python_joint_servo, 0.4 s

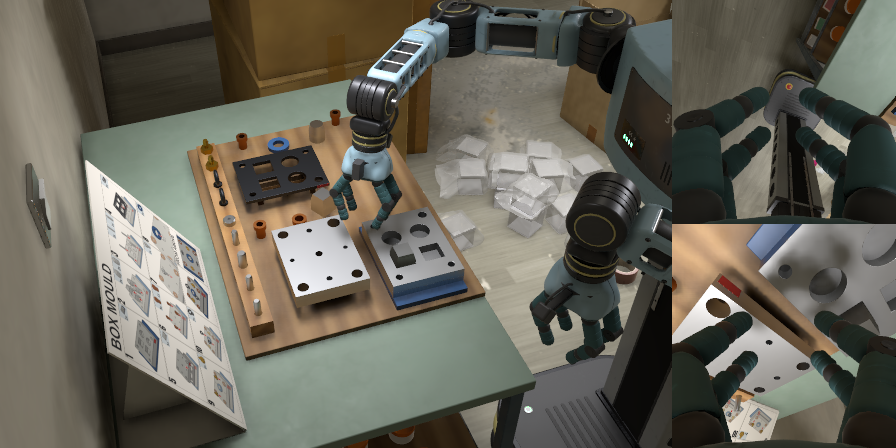R joints 84 44 -82 90 -93 82 88, 548 -174 116, 13 17 -98, -74 68 2, 46, tips 19 -32 131, 19 31 131, -19 31 131, -19 -31 131. L joints 110 65 -88 110 -75 106 -20, 422 279 247, -1 0 -100, 39 -92 0, 22, tips 19 19 131, 19 -19 131, -19 -19 131, -19 18 131. Torso joints 724. Base. Camera 868 790 1037, -19 -71 -68, -95 30 -4
right.servo_j([1.469, 0.775, -1.431, 1.578, -1.620, 1.429, 1.538])
right.gripper.move(0.046)
right.move_thumb(0.019, -0.032, 0.131)
right.move_index(0.019, 0.031, 0.131)
right.move_middle(-0.019, 0.031, 0.131)
right.move_ring(-0.019, -0.031, 0.131)
left.servo_j([1.914, 1.140, -1.536, 1.924, -1.307, 1.846, -0.349])
left.gripper.move(0.022)
left.move_thumb(0.019, 0.019, 0.131)
left.move_index(0.019, -0.019, 0.131)
left.move_middle(-0.019, -0.019, 0.131)
left.move_ring(-0.019, 0.018, 0.131)
torso.move(0.724)
base.move(0.000, 0.000, 0.000)

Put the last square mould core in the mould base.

right.servo_j([1.444, 0.770, -1.400, 1.235, -1.489, 1.544, 0.398])
right.gripper.move(0.047)
right.move_thumb(0.019, -0.031, 0.131)
left.move_thumb(0.019, 0.019, 0.132)
left.move_ring(-0.019, 0.019, 0.131)
